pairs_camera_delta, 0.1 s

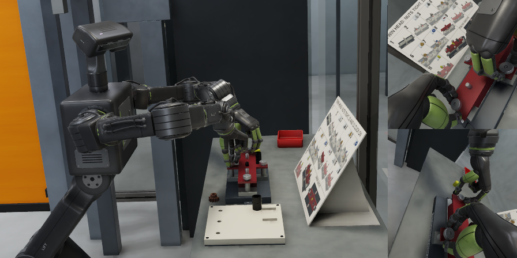R 122 105 1795, 7 96 29, 47 -29 83, 26, tips 15 26 125, 24 67 125, 6 68 125, -10 41 65, -21 39 59. L 185 66 1909, 6 96 28, -86 -9 50, 27, tips 15 -26 124, 24 -68 125, 6 -67 125, -10 -40 64, -21 -39 59. Base. Camera 703, -7 -96 -28

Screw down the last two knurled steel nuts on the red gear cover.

R: position x=+1 y=+0 z=+0 rotation rx=-1.1 ry=-14.9 rz=-4.3 grip=-21 thumb thumb_x=+0 thumb_y=+6 thumb_z=+0 index index_x=-1 index_y=-5 index_z=+0 middle middle_x=+0 middle_y=-4 middle_z=+1 ring ring_x=+0 ring_y=-1 ring_z=+1 little little_x=+0 little_y=+0 little_z=+0 | L: position x=+0 y=+0 z=+0 rotation rx=-0.8 ry=-14.3 rz=-4.5 grip=-8 thumb thumb_x=+0 thumb_y=-4 thumb_z=+0 index index_x=+0 index_y=+4 index_z=+0 middle middle_x=+0 middle_y=+5 middle_z=+0 ring ring_x=+0 ring_y=+0 ring_z=+2 little little_x=+0 little_y=+0 little_z=+0 | base forward=+0 left=+0 turn_left=+0.0
